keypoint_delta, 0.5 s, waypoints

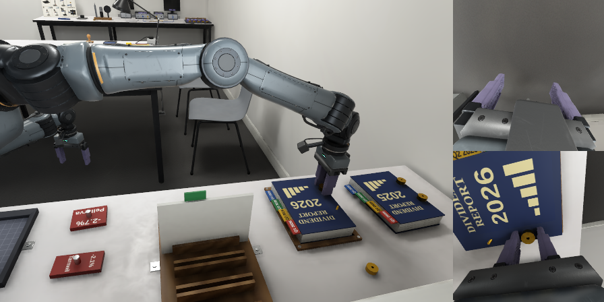R 312 504 661, 0 100 0, -21 0 98, 35. L -600 675 994, 0 100 0, 100 0 -5, 94. Base. Camera 1310, 3 52 86, 100 -5 0

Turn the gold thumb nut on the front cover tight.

R500501499498499537502499464 L500500500 B500500500
